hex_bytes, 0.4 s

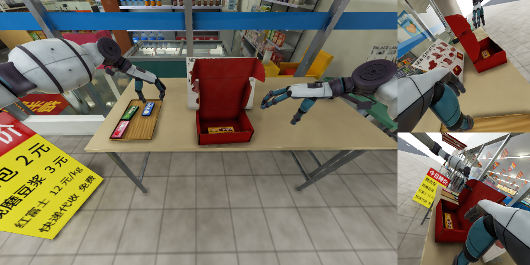R 345 365 441, -28 95 12, -87 -30 40, 119, tips 21 -14 152, 30 129 154, 5 130 155. L -242 396 600, 1 100 -1, -94 0 -34, 66, tips 21 -15 153, 30 -101 155, 6 -102 154. Base. Head 0 48. Camera 1344, 0 74 67, 100 0 0

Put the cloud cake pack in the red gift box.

8008008008008008000008008008008008008008008008004339A987E8007F1B9B719800800800800800800800800800800800800800800
